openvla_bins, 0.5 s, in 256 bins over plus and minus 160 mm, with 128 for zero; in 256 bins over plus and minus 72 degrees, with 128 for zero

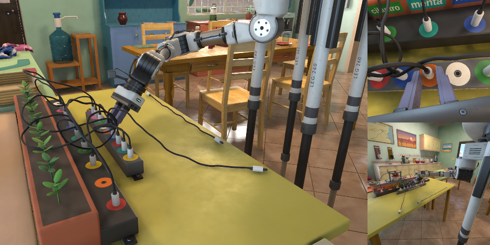R -226 7 953, -52 85 -8, -62 -31 72, 23. Base. Camera 434, 1 -92 -38

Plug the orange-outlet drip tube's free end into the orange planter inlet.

143 112 131 128 129 127 54 128 128 128
